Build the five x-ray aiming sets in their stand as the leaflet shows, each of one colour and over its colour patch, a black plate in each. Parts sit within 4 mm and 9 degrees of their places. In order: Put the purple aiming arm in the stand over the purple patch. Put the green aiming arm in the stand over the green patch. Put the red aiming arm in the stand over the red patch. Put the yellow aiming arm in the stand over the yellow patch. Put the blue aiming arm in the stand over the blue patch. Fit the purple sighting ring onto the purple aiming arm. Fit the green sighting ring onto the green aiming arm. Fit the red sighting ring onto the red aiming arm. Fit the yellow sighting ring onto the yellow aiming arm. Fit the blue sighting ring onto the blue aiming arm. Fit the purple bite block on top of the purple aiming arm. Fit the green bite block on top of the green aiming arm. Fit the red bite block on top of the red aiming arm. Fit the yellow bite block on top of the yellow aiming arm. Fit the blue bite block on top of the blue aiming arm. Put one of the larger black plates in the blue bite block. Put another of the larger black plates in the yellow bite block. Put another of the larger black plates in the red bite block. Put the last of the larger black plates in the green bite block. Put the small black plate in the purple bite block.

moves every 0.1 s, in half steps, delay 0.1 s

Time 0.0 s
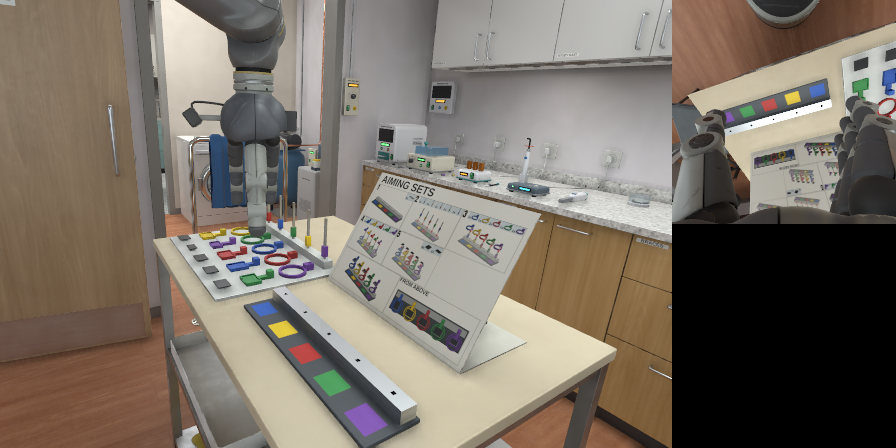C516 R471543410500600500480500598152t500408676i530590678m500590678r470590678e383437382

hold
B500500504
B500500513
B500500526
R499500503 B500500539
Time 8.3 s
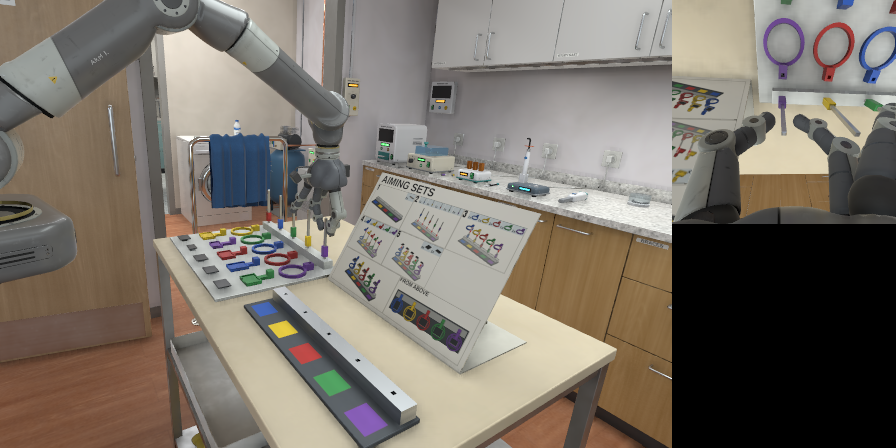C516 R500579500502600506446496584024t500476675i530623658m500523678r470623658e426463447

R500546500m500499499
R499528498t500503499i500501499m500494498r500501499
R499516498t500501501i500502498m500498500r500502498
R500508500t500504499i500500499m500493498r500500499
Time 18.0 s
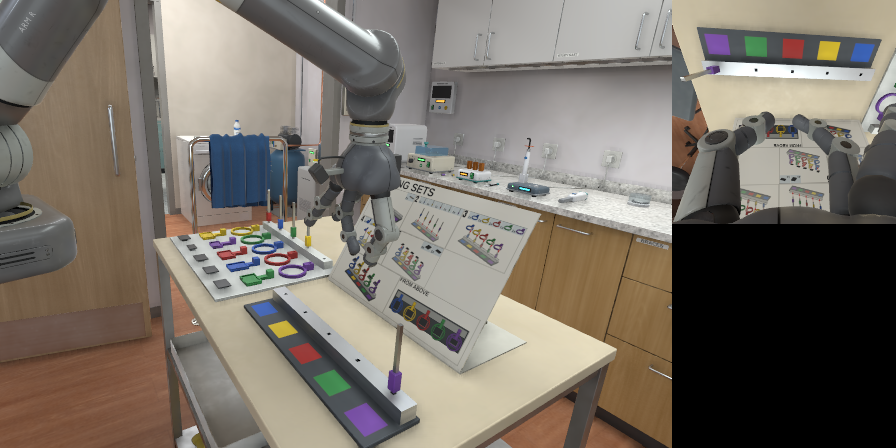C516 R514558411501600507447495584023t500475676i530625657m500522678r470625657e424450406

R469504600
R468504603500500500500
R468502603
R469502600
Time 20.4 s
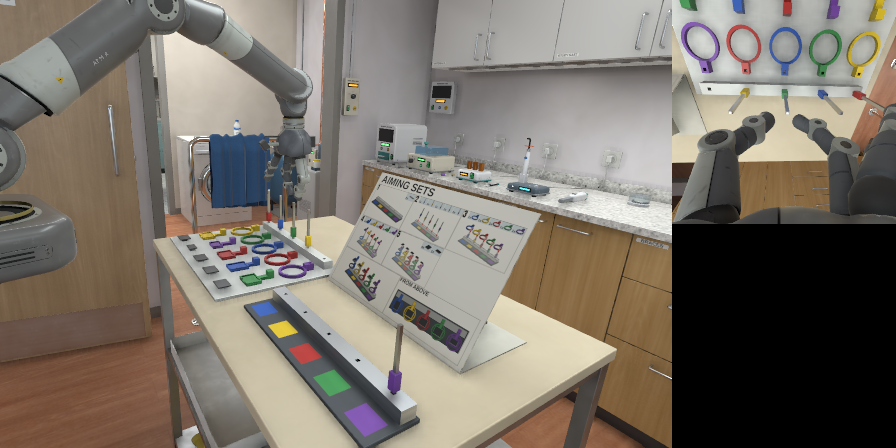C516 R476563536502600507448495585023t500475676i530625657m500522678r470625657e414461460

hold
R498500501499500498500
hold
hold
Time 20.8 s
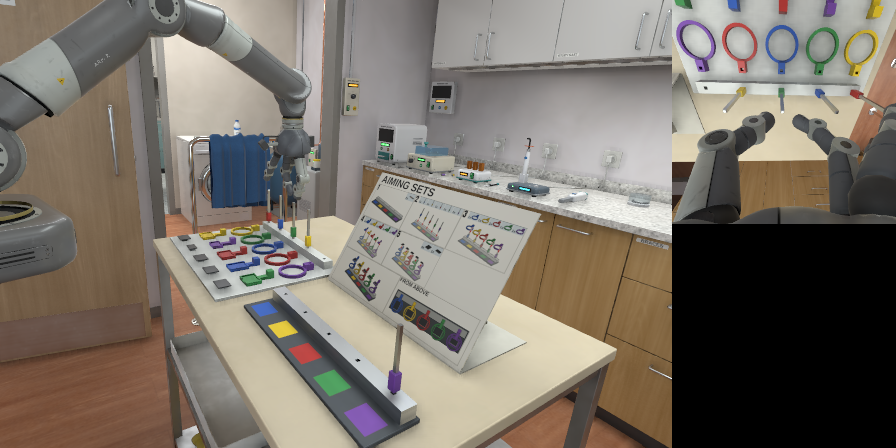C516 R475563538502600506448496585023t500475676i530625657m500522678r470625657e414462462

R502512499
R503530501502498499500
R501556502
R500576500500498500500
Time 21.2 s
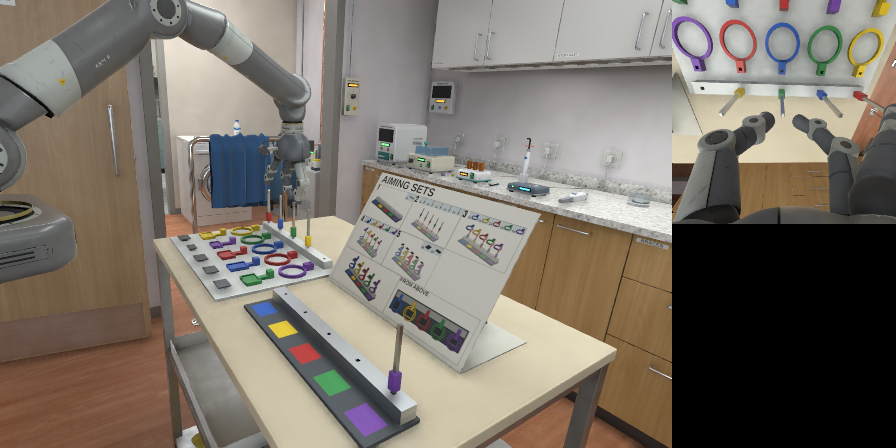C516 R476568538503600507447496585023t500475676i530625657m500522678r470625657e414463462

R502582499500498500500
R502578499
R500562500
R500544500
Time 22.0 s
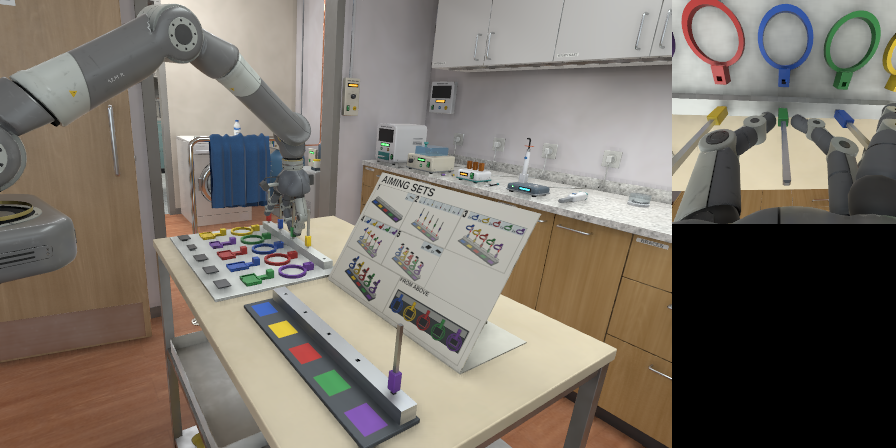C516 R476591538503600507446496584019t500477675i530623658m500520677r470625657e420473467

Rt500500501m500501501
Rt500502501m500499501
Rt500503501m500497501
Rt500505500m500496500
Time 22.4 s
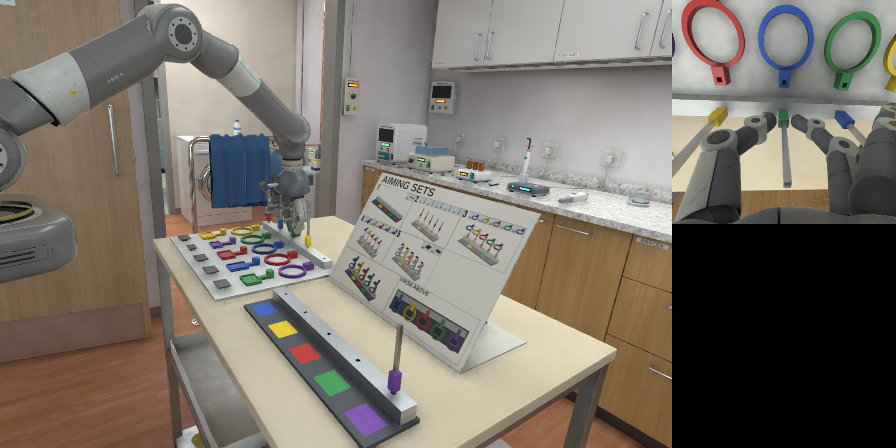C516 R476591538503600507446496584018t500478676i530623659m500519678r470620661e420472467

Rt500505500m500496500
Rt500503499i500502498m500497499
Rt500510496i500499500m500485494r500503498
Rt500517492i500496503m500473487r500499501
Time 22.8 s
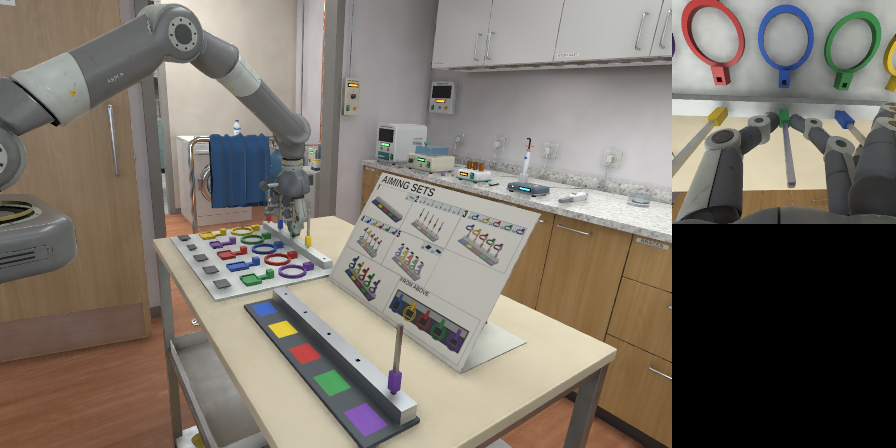C516 R476591538503600507446496584011t500482676i530622659m500516678r470619662e420472467

Rt500519491i500493506m500470485r500495504
Rt500519491i500494505r500491507
Ri500495504r500491507
Rt500518492i500495503r500493505
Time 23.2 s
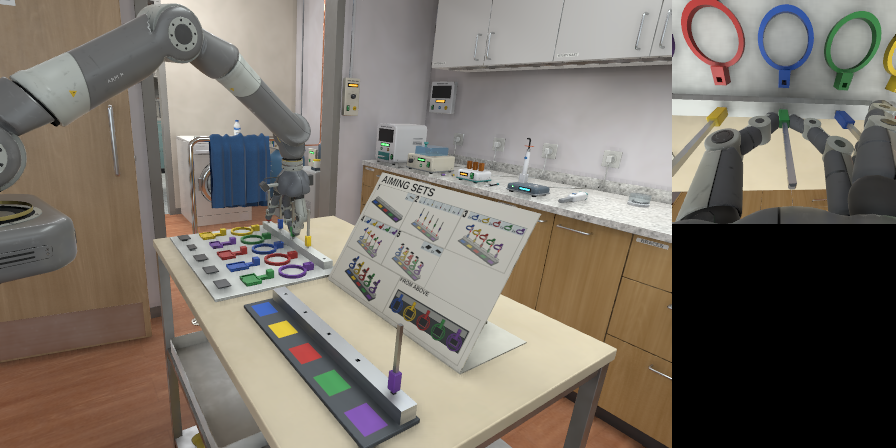C516 R476591538503600507446496584008t500483675i530613667m500514677r470614666e420472467

Rr500495503
hold
R500498500i500495503m500472486r500497502
R500486500i500493504r500494503
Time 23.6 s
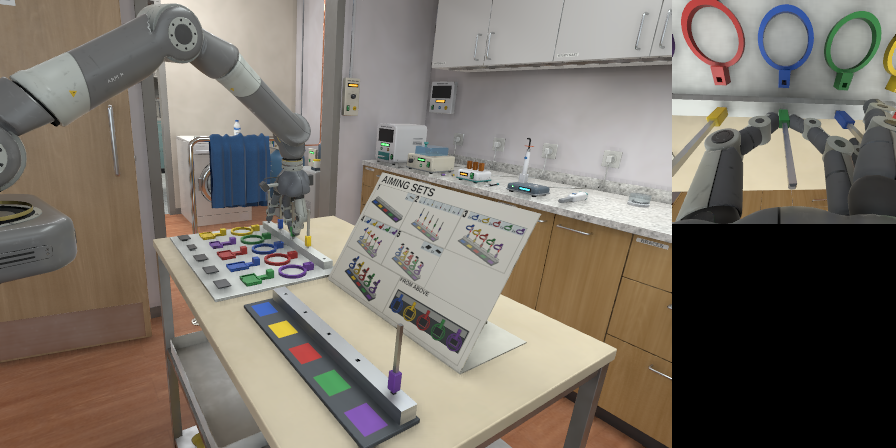C516 R476591538503600507446496584008t500483675i530608669m500514677r470608670e420472467

R500468500
R501440497i500495503r500496502
R503416489i500496502r500495502
R508412467
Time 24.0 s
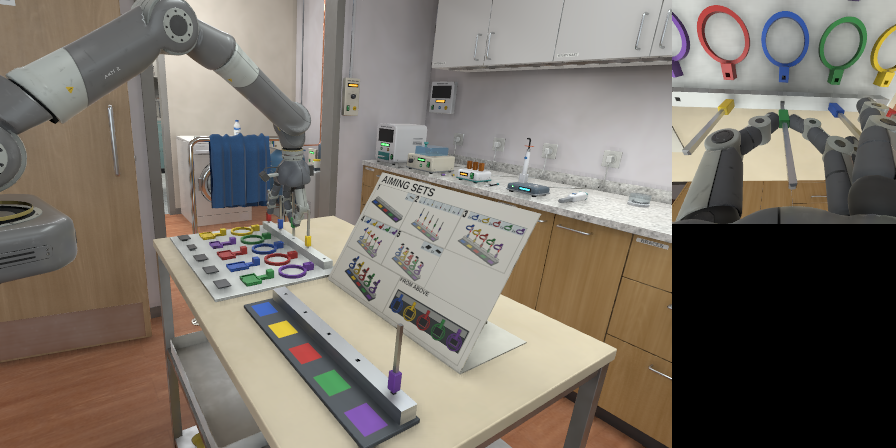C516 R476582537503600507446496584008t500483675i530602674m500514677r470602673e418469465

R514420445r500495502
R521438425i500498501r500495502
R526458410
R527484400
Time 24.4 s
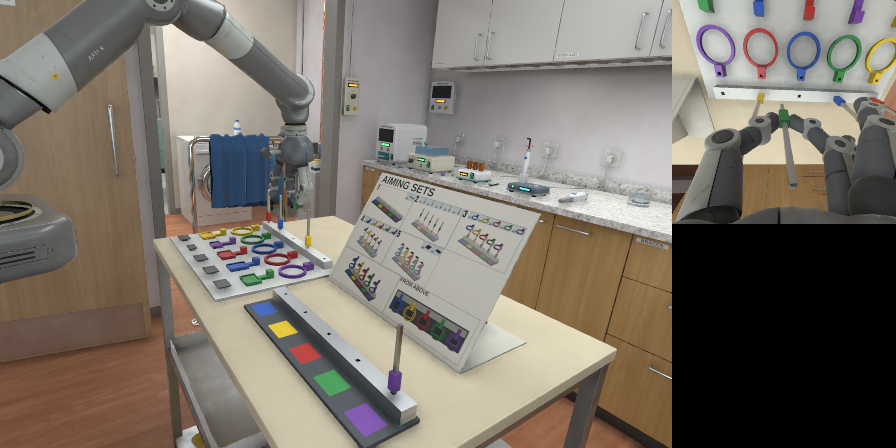C516 R479566524503600507446495584008t500483675i530599675m500514677r470596675e415458455

R529502397499500503500
R530510398
R530512398
R526514399
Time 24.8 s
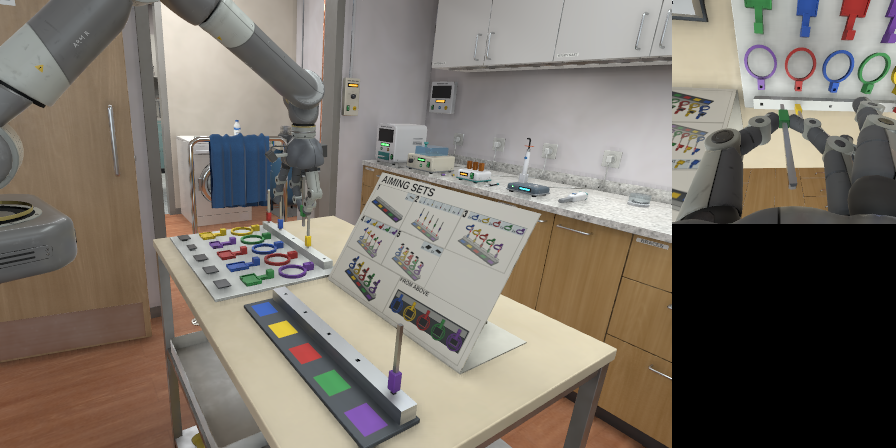C516 R486566502502600508446495584008t500483675i530598675m500514677r470595676e415451443

R528514398
R529516399
R529516399
R529514399
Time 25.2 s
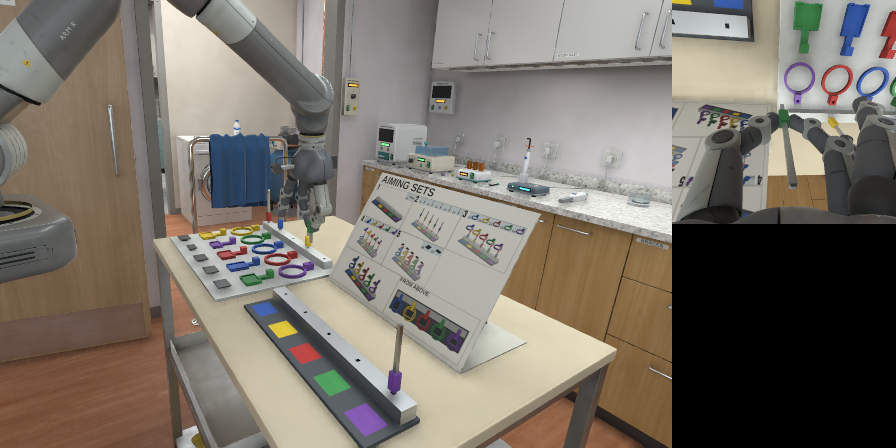C516 R492570479502600507446495584008t500483675i530598675m500514677r470595676e417449433

R528512398
R528514398501502502500
R529516399
R529516399
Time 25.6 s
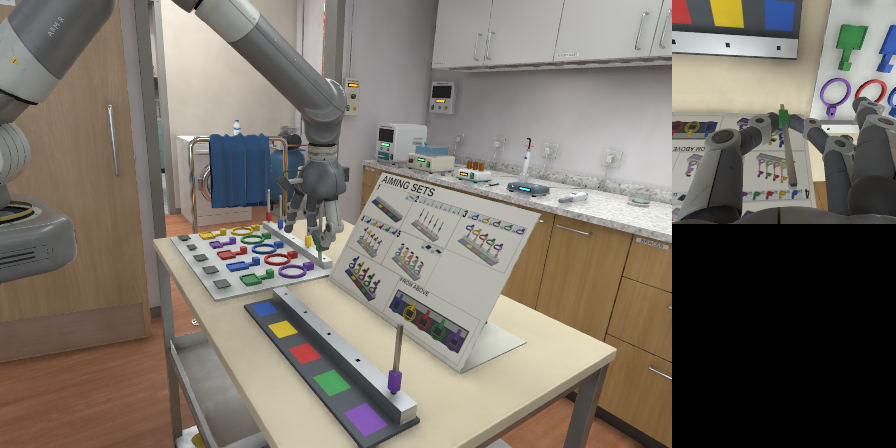C516 R498573456501600508447494585008t500483675i530598675m500514677r470595676e420448424

R528514398
R526512399
R529512399
R529514399500500500500
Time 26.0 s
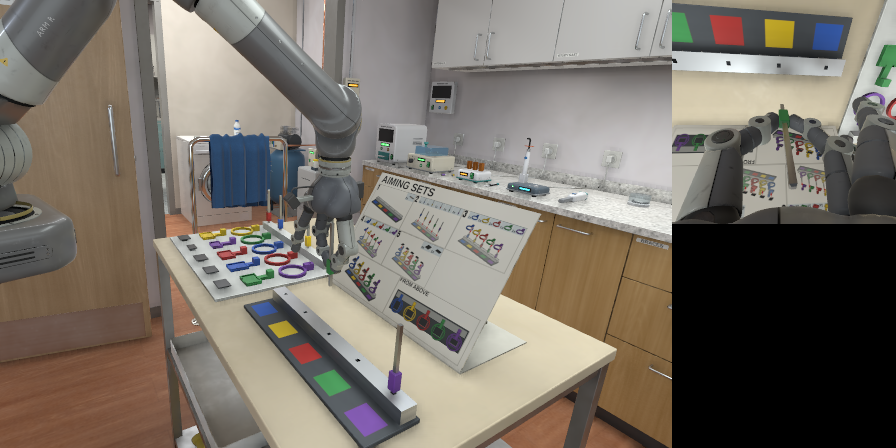C516 R504576434501600508447494584008t500483675i530598675m500514677r470595676e423450415

R529516399e521516464
R529514399e521518464
R527514400e522522459
R526514403e519522458
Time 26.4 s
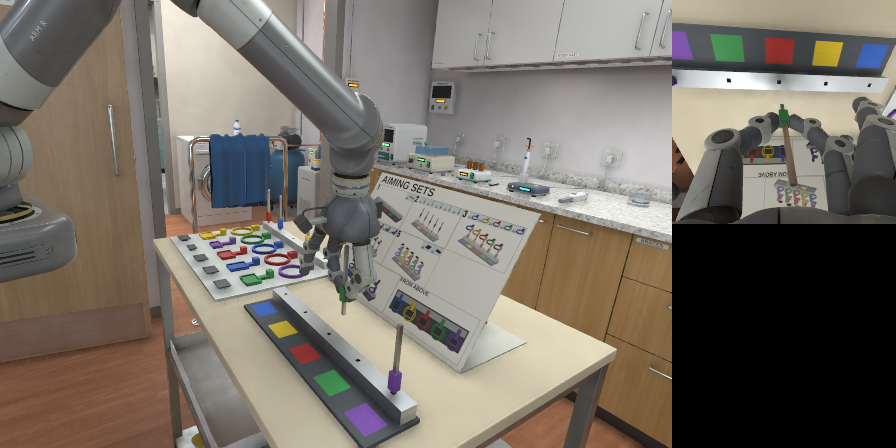C516 R510579412501600508447493584008t500483675i530598675m500514677r470595676e428453406

R522512412e520522463
R518510433e515518470
R514506452e511516479
R508504470e506510487
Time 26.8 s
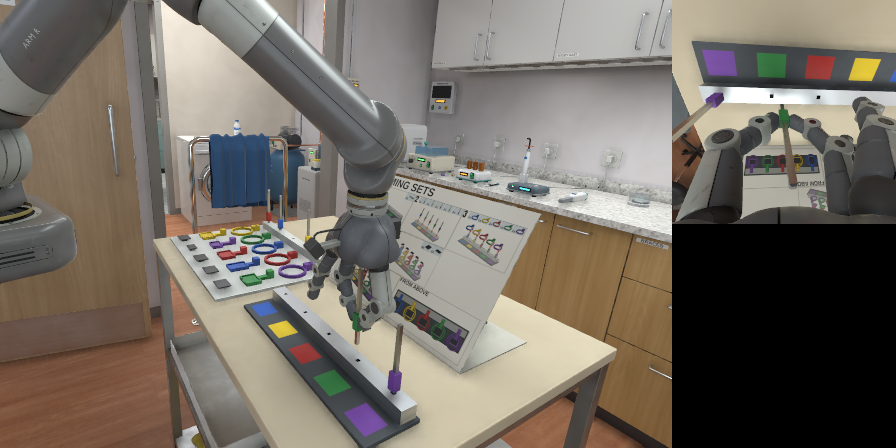C516 R515582394501600509447493584008t500483675i530598675m500514677r470595676e432458397

R503502482e505506492
R502500492e503502498
Re502500499
R500498500500500500500
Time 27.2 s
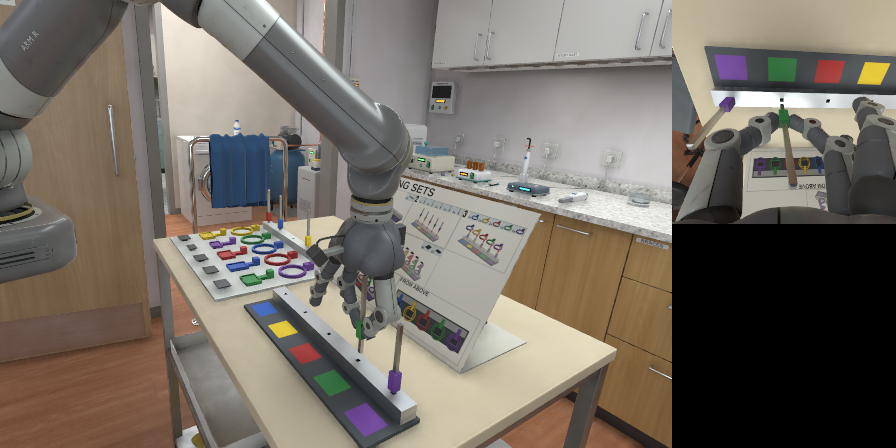C516 R516582391501600508447493584008t500483675i530598675m500514677r470595676e433460395

hold
R500500500
R497504499
R496506498501500502500
R495508496
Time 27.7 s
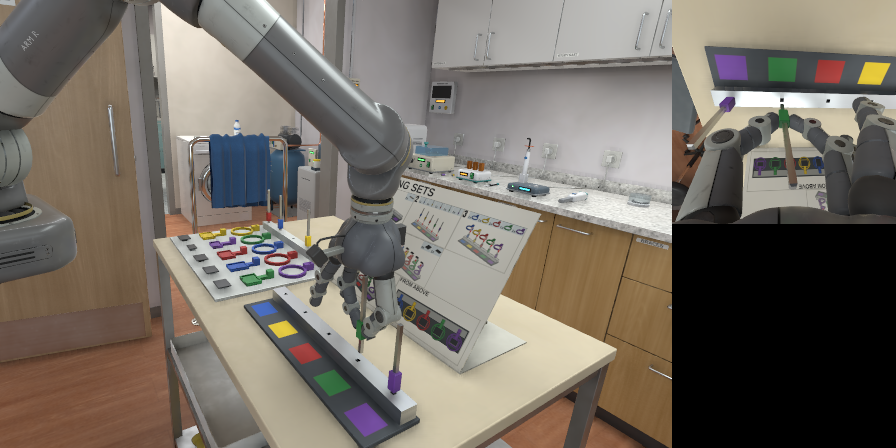C516 R516583391501600508447493584008t500483675i530598675m500514677r470595676e433459395

R496510498503502501500
R497510499
R500508500
R500510500
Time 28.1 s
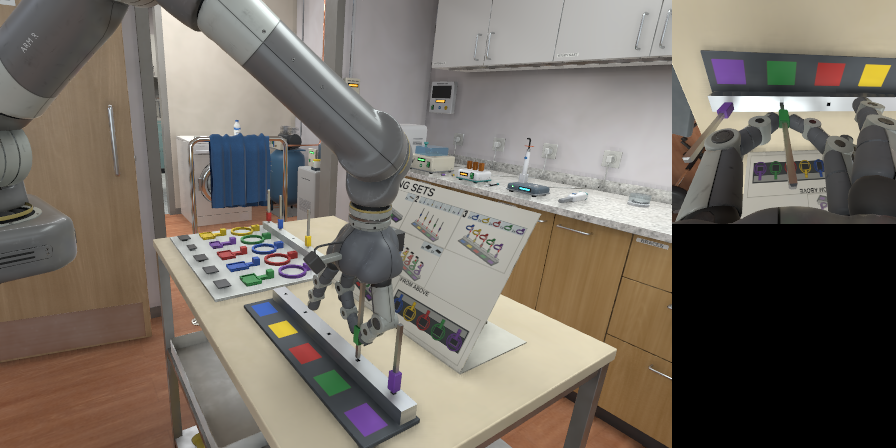C516 R515585390500600510448492585008t500483675i530598675m500514677r470595676e434460394

R500510500
R498510501
R498508501
R500508500
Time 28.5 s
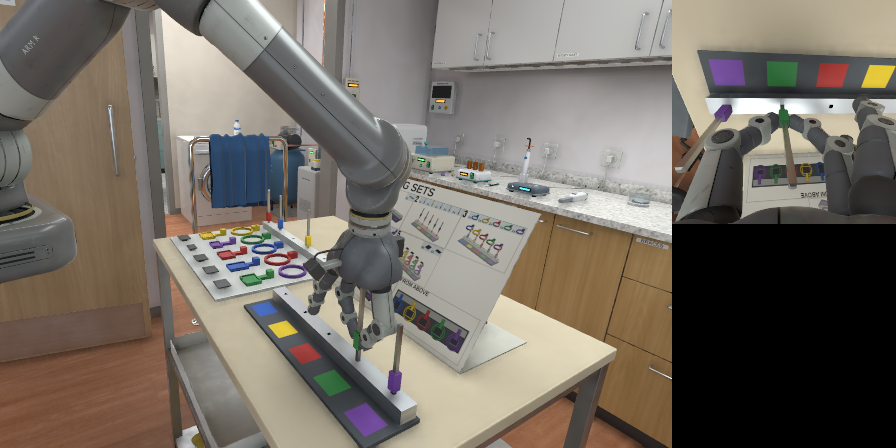C516 R515587390500600510448492585008t500483675i530598675m500514677r470595676e434461394

R500510500
R500510500
R500510500
R500510500
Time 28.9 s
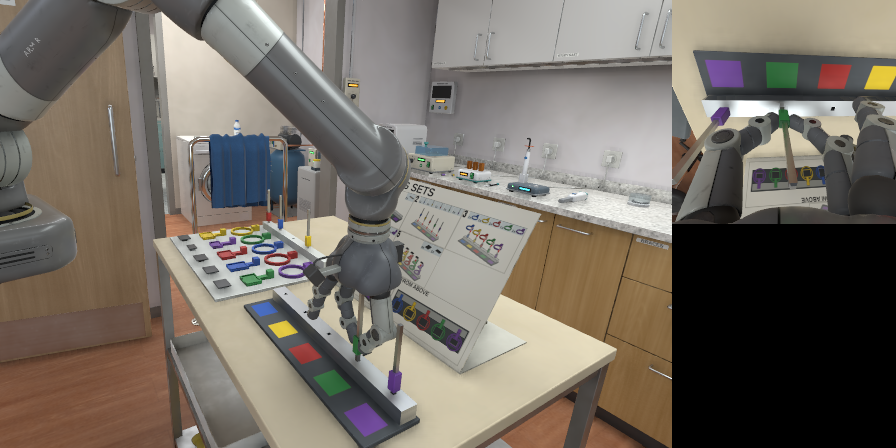C516 R515589390500600510448492585008t500483675i530598675m500514677r470595676e435462394

R500508500t500513495i500499500m500478490
R500504500t500505498m500492497
Rt500499500i500501500m500501500
Rt500498500i500501500m500502500
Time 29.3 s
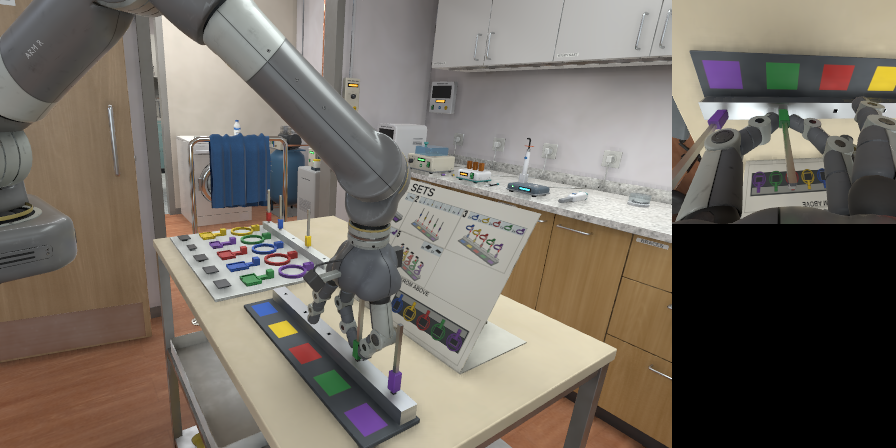C516 R515591390500600510448492585009t500483675i530597676m500515677r470595676e436463393

Rt500497500m500503500
Rt500496500m500503500
hold
Ri500507496m500502500r500509496
Rt500498500i500514491m500502500r500519490
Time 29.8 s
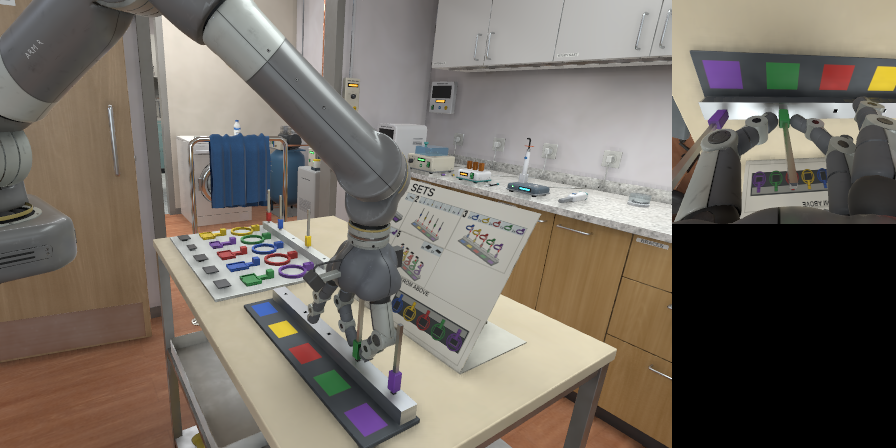C516 R515591390500600510448492585017t500479675i530598675m500519678r470595676e436463393

Ri500516490r500520489
Ri500516489r500516489
Ri500514489m500501500r500512491
Ri500510492r500509492
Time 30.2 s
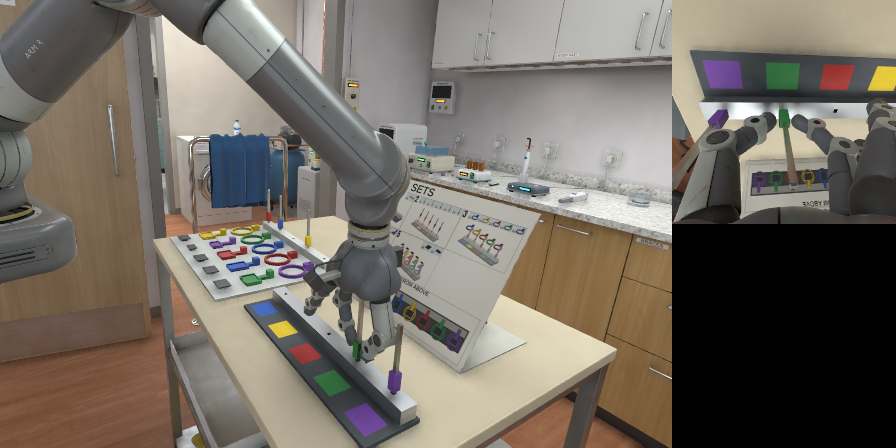C516 R515591390500600510448492585020t500477675i530613666m500521678r470614666e436463393

R500498500i500507494r500507494
R498486501
R498466501t500498500m500501500r500505496
R500438500
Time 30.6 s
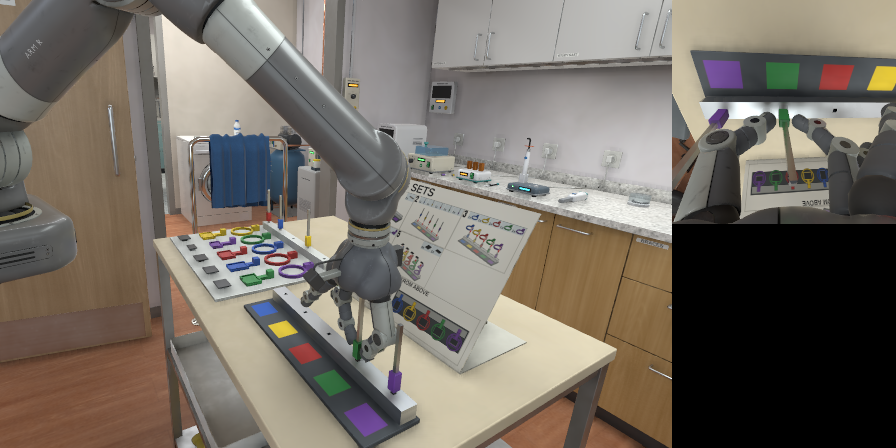C516 R515590390500600510448492585021t500477675i530623658m500521678r470620661e435463393

R500412500
R499398503m500501500r500501499
R497400511
R488422535
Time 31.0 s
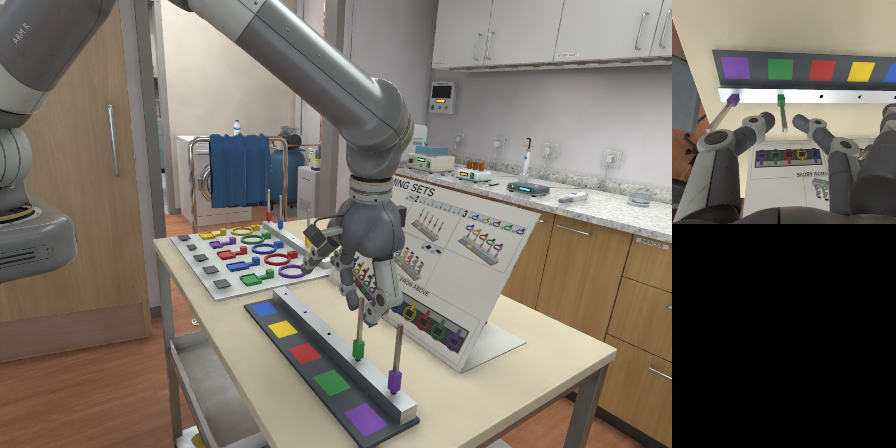C516 R515575390501600510448492585023t500475675i530624657m500522678r470625657e429455395

R480450561
R471476585
R465494598
R464502600
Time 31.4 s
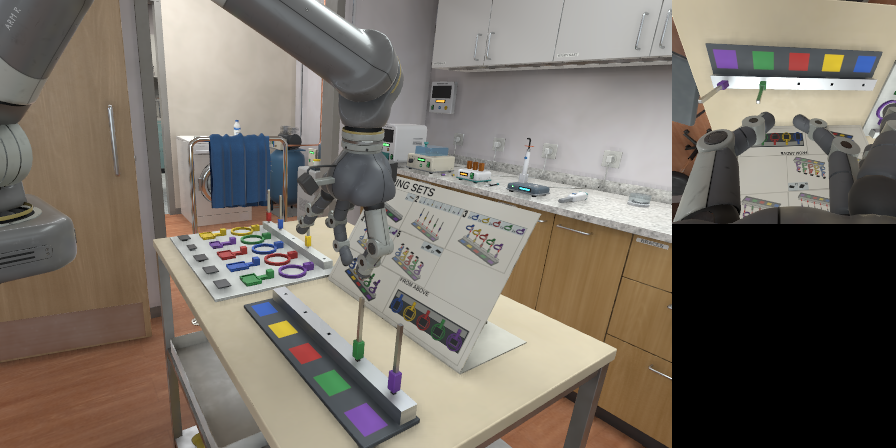C516 R511560403501600510448492585024t500475675i530624657m500522678r470625657e421448401

R465502602
R465500605
R465500605
R464502603
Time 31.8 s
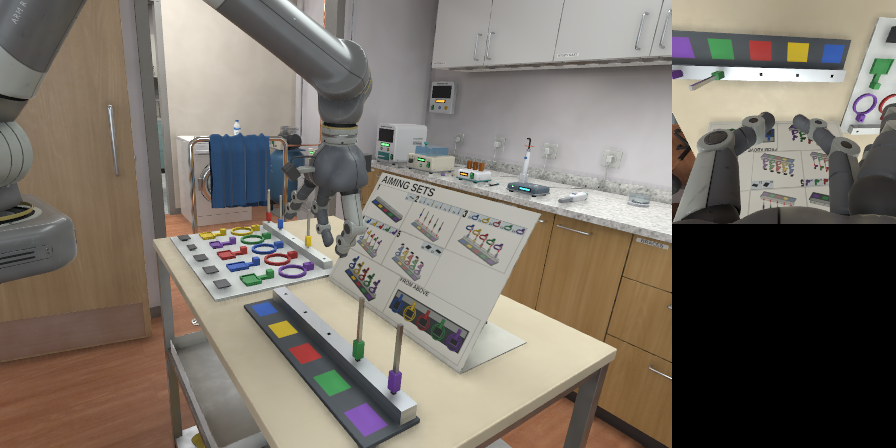C516 R503560425500600510448492585024t500475675i530624657m500523678r470625657e416444409

R464502603500500500500
R464502603
R464502603
R465502602
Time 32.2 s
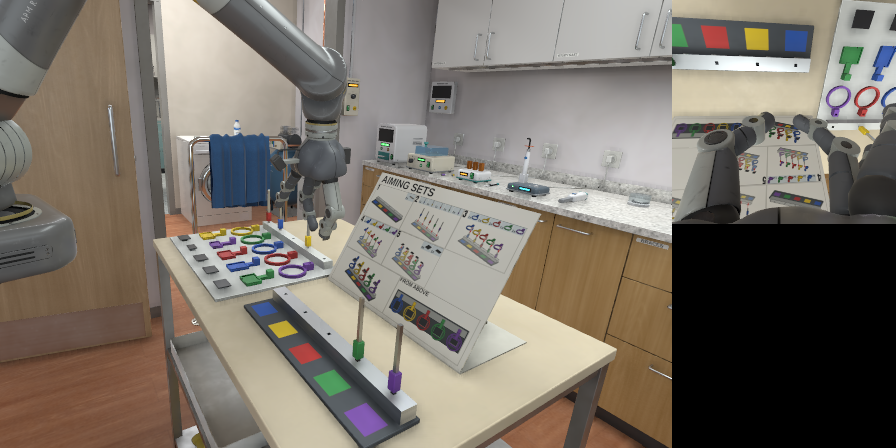C516 R495560448501600509448492585024t500475675i530624657m500523678r470625657e413442417

R465502602500498500500
R464502603
R464502603500500500500
R465502602
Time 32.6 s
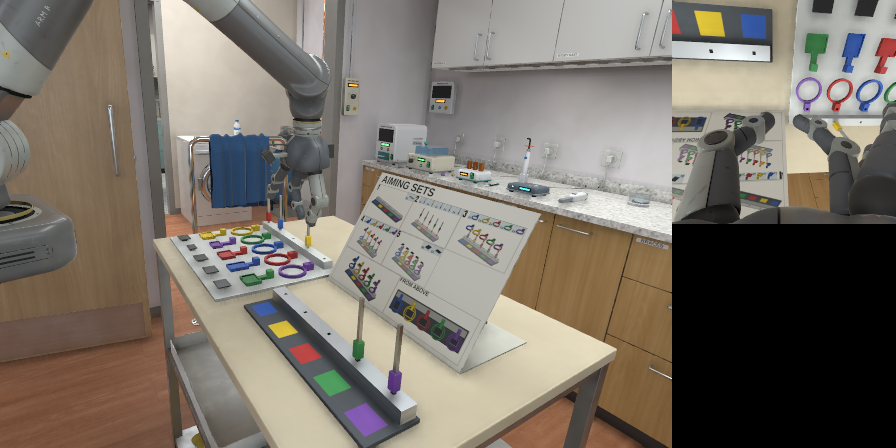C516 R487561471501600509447493585024t500475675i530624657m500523678r470625657e411443425

R465502602499500498500
R465502602
R464502603e496514551
R464502603
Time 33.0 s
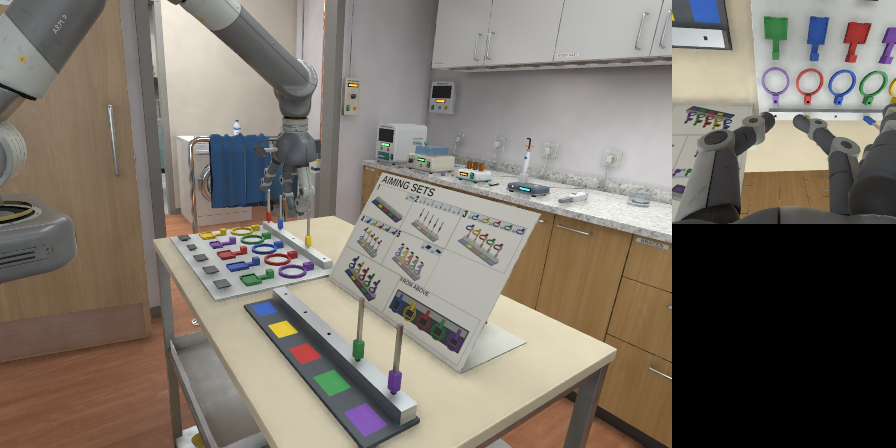C516 R479561494501600508448494585024t500475675i530624657m500523678r470625657e411445435

R464502603
R464502603
R465502602
R466502604
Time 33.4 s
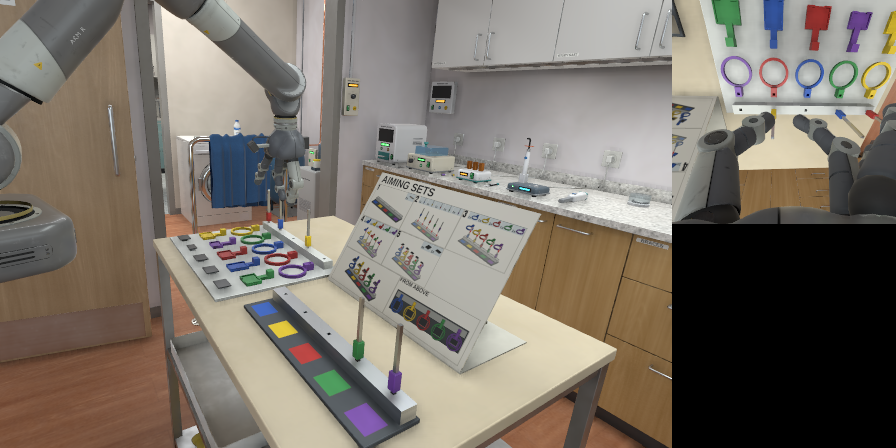C516 R471562517501600508448494585024t500475675i530624657m500523678r470625657e410449446

R465502605
R464502603
R464502603
R465502602501500497500
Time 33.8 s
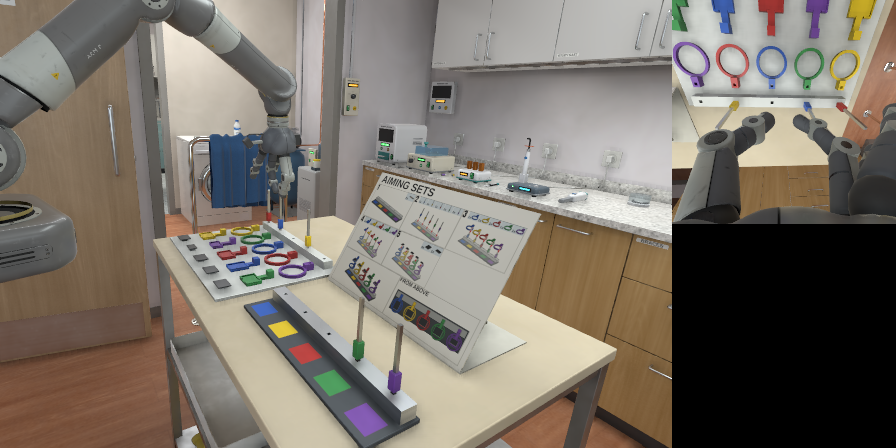C516 R464562540501600507448494585024t500475675i530624657m500523678r470625657e410457459

R464502600
R465502598
R470502590
R476502570
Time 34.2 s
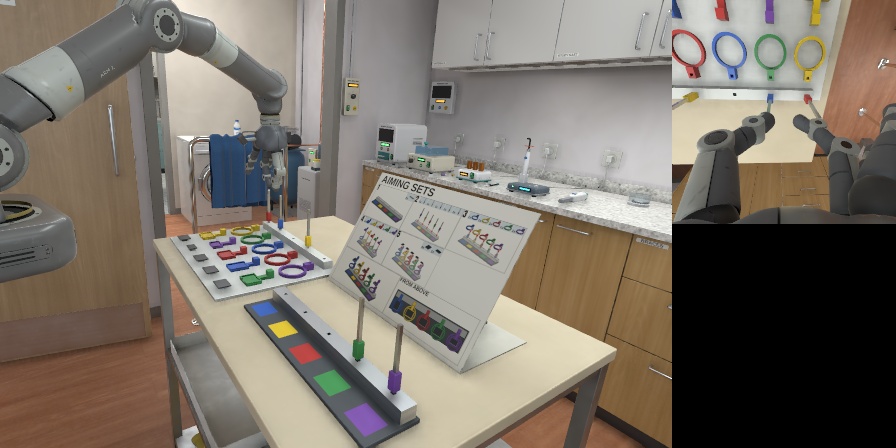C516 R457563560502600507448495585024t500475675i530624657m500523678r470625657e408469474

R481502551
R489500532
R495500519
hold
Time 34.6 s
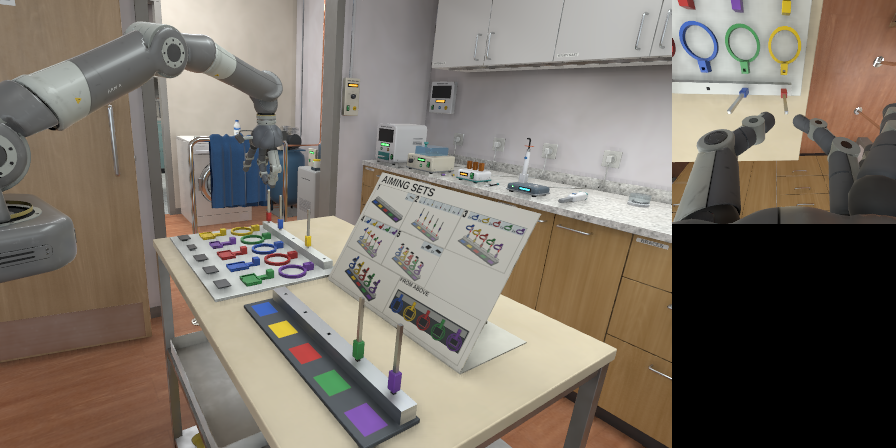C516 R452563575502600507448495585024t500475675i530624657m500523678r470625657e407479482

hold
R500498500
hold
hold
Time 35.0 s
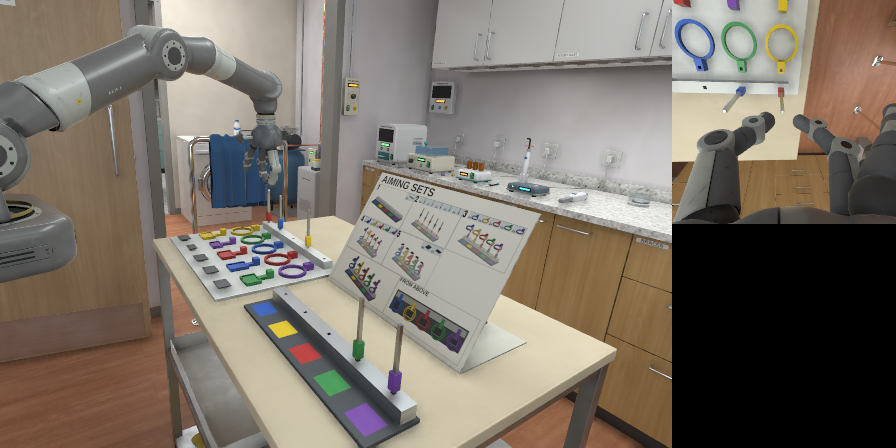C516 R451563576502600508448495585024t500475675i530624657m500523678r470625657e406480483

R500514500
R502532499498498501500
R502558499
R501576502499498498500
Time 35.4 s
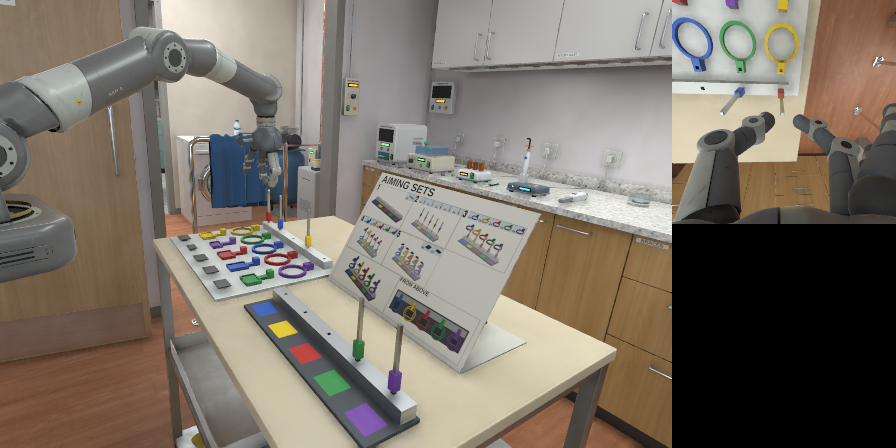C516 R451565576502600507447495585024t500475675i530624657m500523678r470625657e407482483

R500582500
R500576500
R500562500
R501546502t500502500m500498500
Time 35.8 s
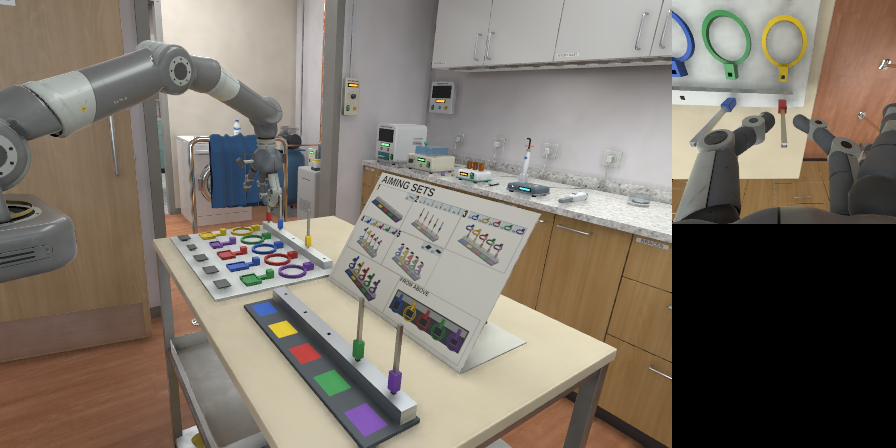C516 R452584576502600506446496584024t500475675i530624657m500523678r470625657e408488486

R500530500t500503499i500499501m500494498r500498501
R500516500t500502500i500501500m500498500r500499500
R502506499t500504499i500498502m500493498r500499501
Rt500500501i500501500m500502501r500502499
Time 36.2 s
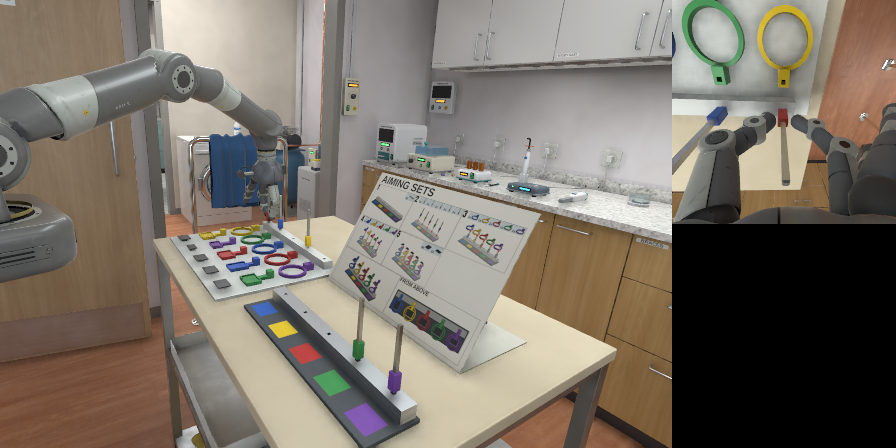C516 R452591576503600506446496584019t500477675i530624657m500519677r470623658e409491487

Rt500503499i500498501m500495498r500499501
Rt500502501i500502498m500499501r500500499
Rt500504501m500498501
Rt500503501m500499502
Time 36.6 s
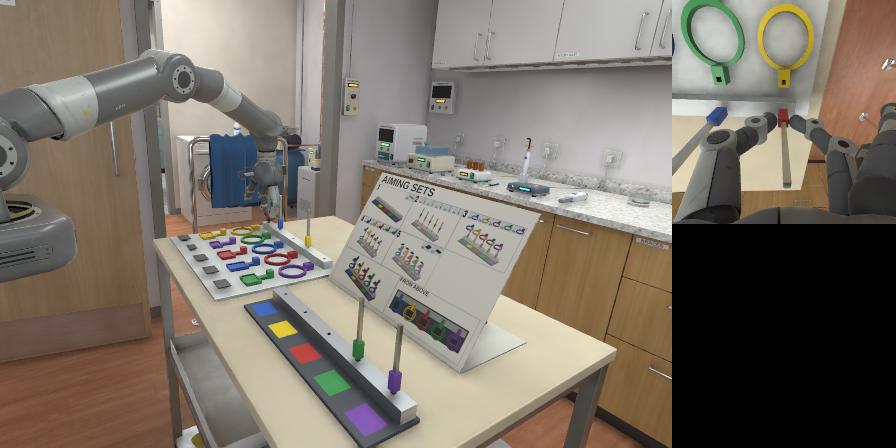C516 R452591576503600507446496584014t500479675i530623658m500516676r470621660e409491487

Rt500504501m500497501
Rt500503499m500495498r500505496
Rt500511495i500494505m500482492r500502498
Rt500518491i500493506m500472485r500497502
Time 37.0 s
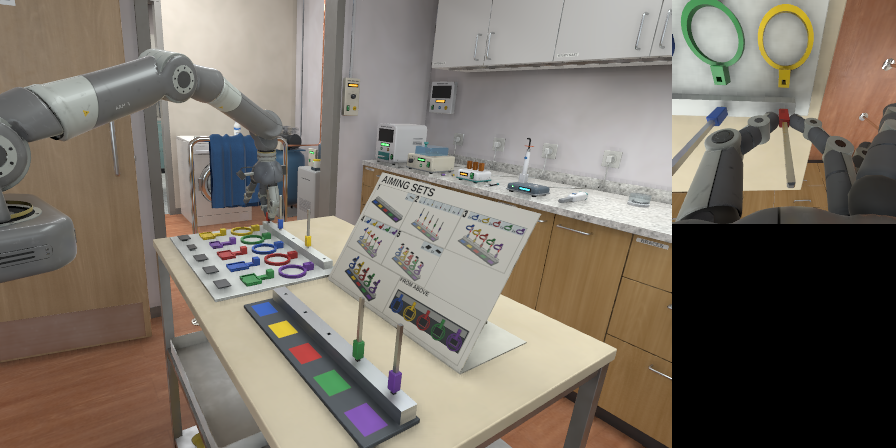C516 R452591576503600507446496584011t500482676i530625657m500516679r470620661e409491487

Rt500516492i500493506m500475487r500493506
Rt500517493i500492506m500474488r500493505
Rt500518492i500492506m500472486r500496503
Rt500519491i500492506m500470485r500496502
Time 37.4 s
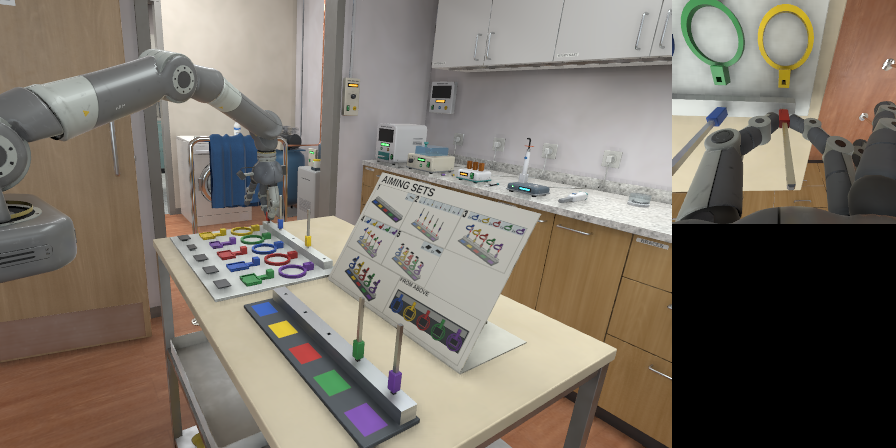C516 R452591576503600507446496584008t500483675i530617663m500514677r470613667e409491487

R500498500i500492505r500495503
R499486498i500492505
R499468498i500492505m500471485r500494504
R501440495t500519492i500492504r500494504
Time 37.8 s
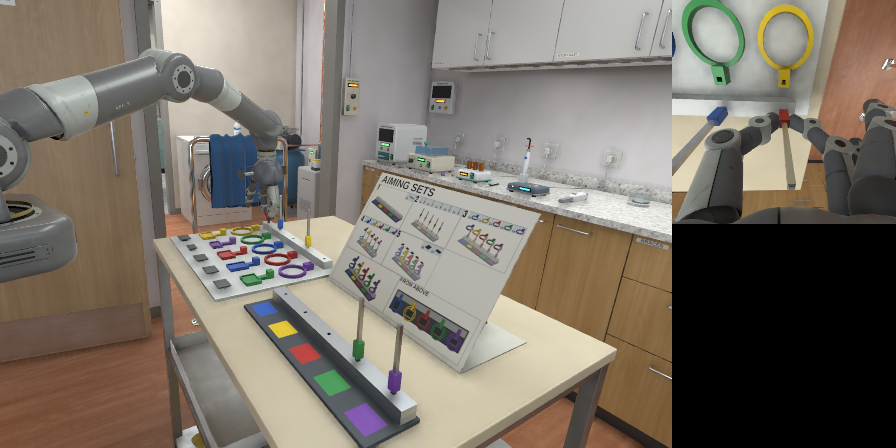C516 R452590576503600507446496584008t500484675i530607670m500514677r470607670e409491487

R505418488
R509412469i500496502r500499501
R517418446i500495502r500501499
R523432426
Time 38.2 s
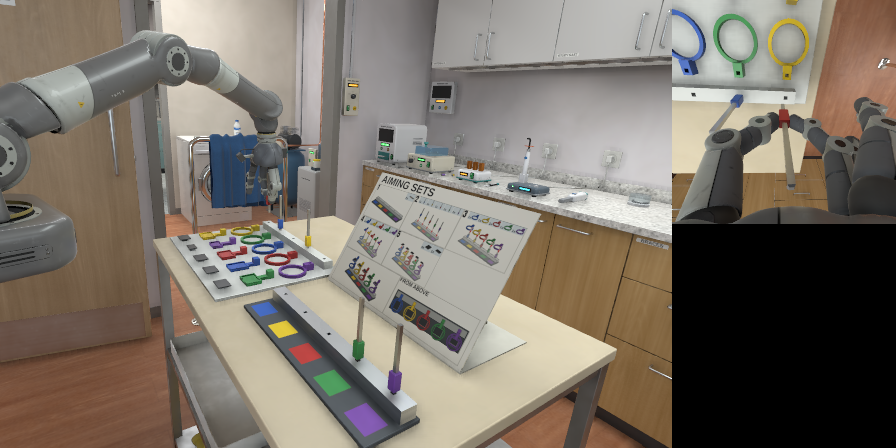C516 R453575573503600507446496584007t500484675i530599674m500514677r470602674e408481482

R528450414t500518492m500471486r500504497
R533474406
R532494402499500503500
R531508400
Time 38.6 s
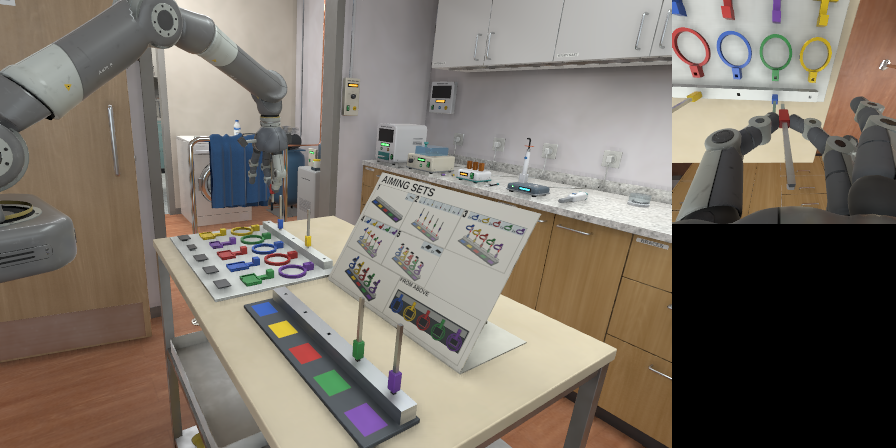C516 R459563555503600507446495584008t500484675i530595676m500514677r470601675e409464468

R533512399
R531512400t500517492m500472486
R531512400
R533514399
